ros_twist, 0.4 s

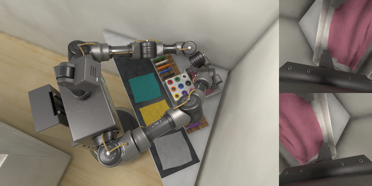R 754 -80 853, 46 -1 -89, 89 -1 46, 0. L 749 49 852, 44 0 -90, -90 1 -44, 0. Base. Camera 199 -353 1969, 9 35 -93, 92 -38 -6

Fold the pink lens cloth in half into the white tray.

right_twist: {linear: {x: -0.012, y: -0.001, z: 0.008}, angular: {x: -0.01, y: 0.08, z: 0.00}}
right_gripper: {position: 0.024}
left_twist: {linear: {x: -0.009, y: -0.001, z: 0.007}, angular: {x: -0.01, y: 0.06, z: 0.00}}
left_gripper: {position: 0.024}
cmd_vel: {linear: {x: 0.000, y: 0.000}, angular: {z: 0.000}}
